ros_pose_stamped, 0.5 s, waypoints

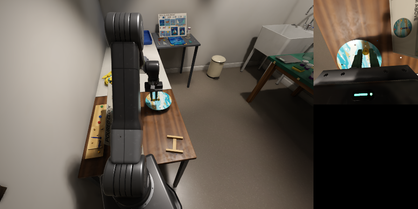R 500 -282 144, -10 4 -99, 36 93 0, 18. Base. Camera -95 -35 775, 62 -28 -73, -41 -91 0
pose: {position: {x: 0.4996, y: -0.2821, z: 0.1445}, orientation: {x: -0.182, y: -0.982, z: -0.010, w: 0.054}}
gripper: {position: 0.0179}
base: {forward: 0.0000, left: 0.0000, turn_left: 0.000}

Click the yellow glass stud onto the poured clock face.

pose: {position: {x: 0.4826, y: -0.3241, z: 0.1005}, orientation: {x: -0.131, y: -0.990, z: -0.006, w: 0.053}}
gripper: {position: 0.0000}
base: {forward: -0.0001, left: -0.0001, turn_left: 0.000}
